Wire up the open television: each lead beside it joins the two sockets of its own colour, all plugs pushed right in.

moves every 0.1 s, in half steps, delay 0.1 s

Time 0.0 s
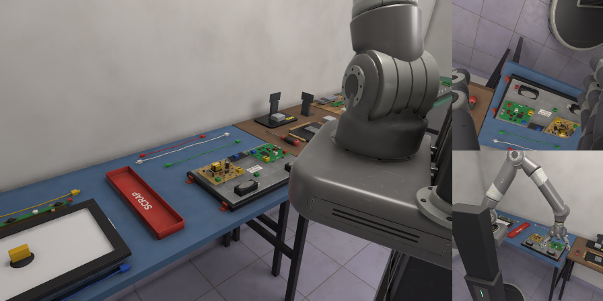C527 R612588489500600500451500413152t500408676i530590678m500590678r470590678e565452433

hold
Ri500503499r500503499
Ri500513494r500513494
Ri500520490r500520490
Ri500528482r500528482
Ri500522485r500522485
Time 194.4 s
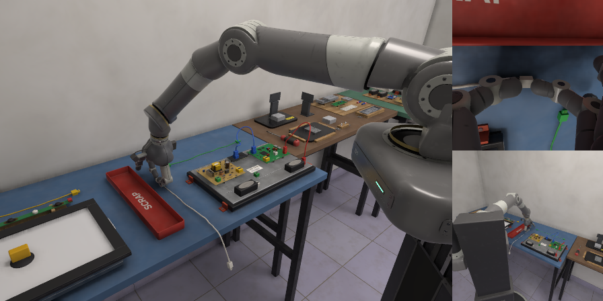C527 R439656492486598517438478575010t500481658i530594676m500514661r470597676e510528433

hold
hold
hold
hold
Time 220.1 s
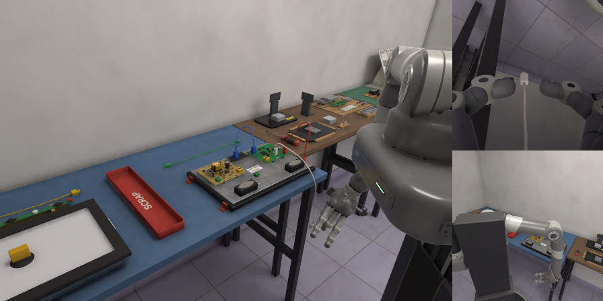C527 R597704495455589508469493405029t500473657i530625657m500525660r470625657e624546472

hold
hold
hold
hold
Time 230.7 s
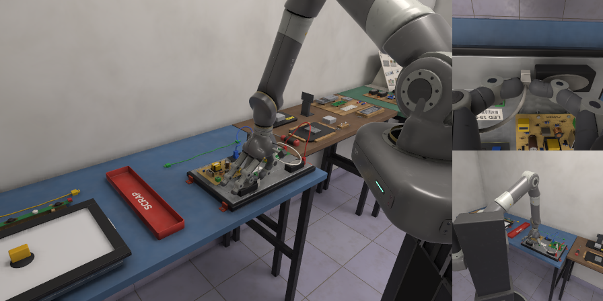C527 R528645479497600498422497438006t500482658i530626655m500512659r470624658e557484456

R503510497
R503512497
R503514497
R503516497
R503518497
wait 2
R503520497
hold
R501522496
hold
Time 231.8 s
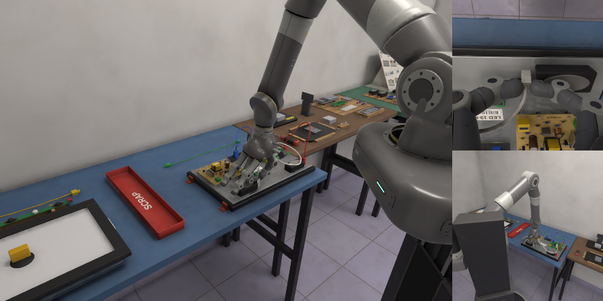C527 R528645479497600499422497438007t500482657i530626655m500513658r470624658e557484456

hold
R501510496t500500499i500499502m500488494r500502498
R501500498t500491501m500513502
R503498499t500489501m500516502
R503496499t500489502m500519502
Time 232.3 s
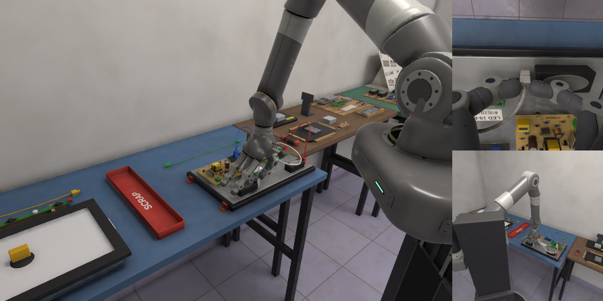C527 R528645479497600498422497438012t500479657i530626656m500514658r470623658e557484456

Rt500496501m500510501
R500498500t500501500m500501500
R500498500m500496500
Rm500495500
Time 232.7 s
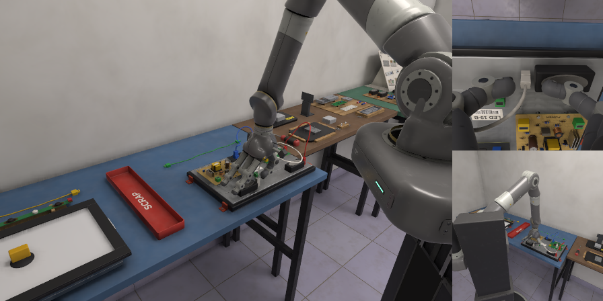C527 R528644479497600498422497438031t500473658i530625657m500528660r470623658e557483456

hold
hold
hold
R499500502497498503500t500502500m500496500r500502498
R500502504496496505500t500503500m500495500
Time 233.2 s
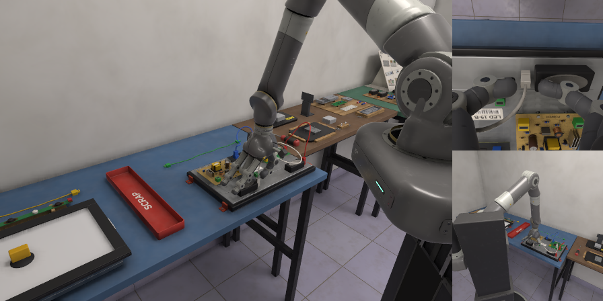C527 R528644479497600498422497438026t500474658i530625657m500523660r470623658e557483456

R500502504497496503500m500495500
R500500500t500504500m500495500r500502498
Rt500504500m500495500
Rt500504500m500495500
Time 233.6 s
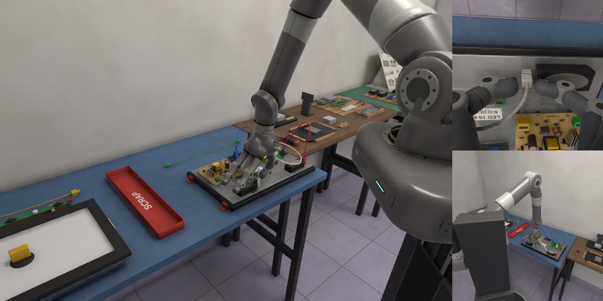C527 R528644479495600495423493436018t500477658i530625657m500518660r470622659e561484458

Rt500504500m500495500
Rt500504500m500495500
Rt500504500m500495500
Rt500505500m500500499
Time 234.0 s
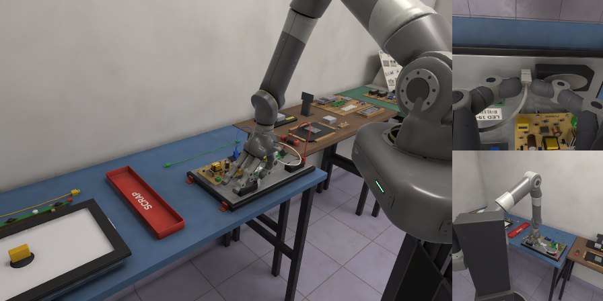C527 R528644479495600495423493436008t500481658i530625657m500513660r470622660e561484458

Rt500503498i500499501m500494497r500502498
Rt500503497i500498502r500501499
Ri500497503m500493497r500500499
Rt500503498m500493497r500500499
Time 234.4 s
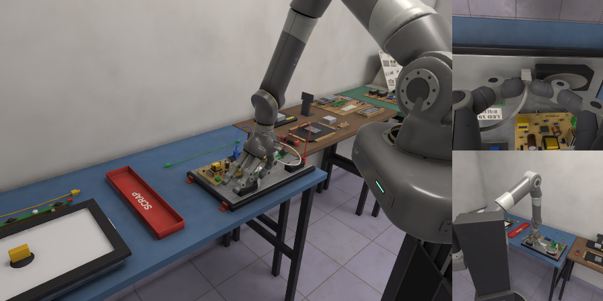C527 R528644479495600496423493436006t500483658i530624658m500512660r470621660e561484458

Rt500504498i500497502m500493497r500501499
R502504501i500498502m500492497r500502498
R502508501t500505497i500498502m500491496r500503498
R502512501i500495504
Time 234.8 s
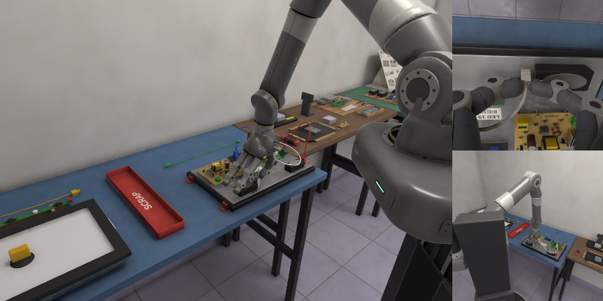C527 R528644479495600496423493436006t500483658i530620661m500512660r470617664e561484458

R500516500t500506497i500498502m500490495r500502498
R501518498
R503520499t500507497m500488495r500499501
R503522499i500502498m500487495r500496503
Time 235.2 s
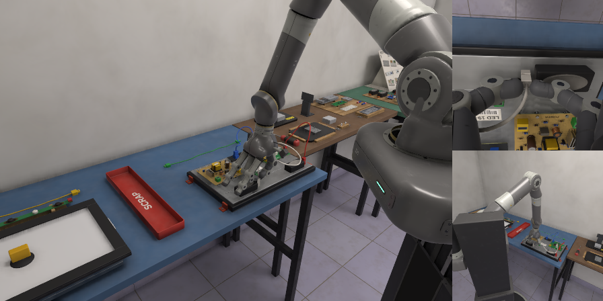C527 R528645479495600496423494436007t500483657i530616664m500513659r470618663e560484458

R501522498
Rt500508497i500500499m500485495r500498501
Ri500502499m500484495r500498501
Rt500509497r500497502
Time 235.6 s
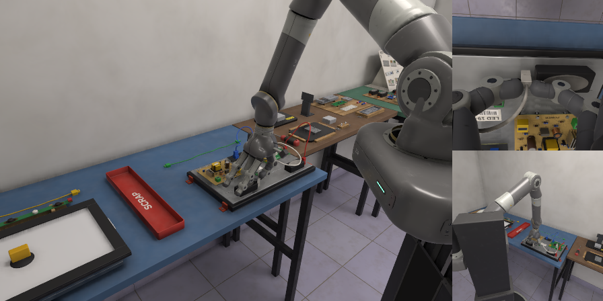C527 R528645479495600496423494436007t500482656i530614666m500513658r470614665e560485458

Ri500503498m500483494r500496503
R503518499i500501499
R502508501t500505498i500502498m500490497r500501499
R502498501t500497501i500505496m500502501r500509493
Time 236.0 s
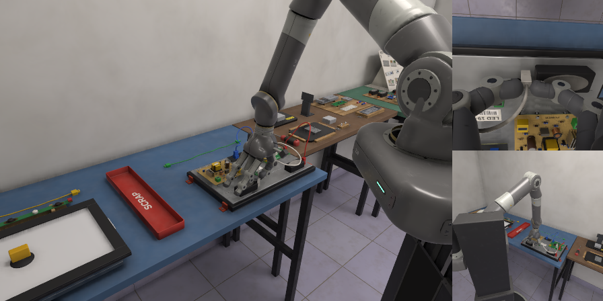C527 R528645479495600496423494436007t500483656i530617664m500513658r470611668e560485458

R502498501500500500500t500491501i500510491m500511502r500513490
R502498501t500490501m500513501r500512491
Ri500505496m500512501
R498498499i500505496m500505501
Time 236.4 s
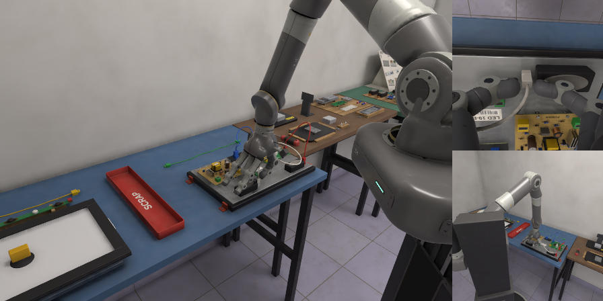C527 R529645479495600496423494436020t500477657i530620662m500520660r470623659e561484458

R498498499
R500496500i500503497
R500494500
R500490500
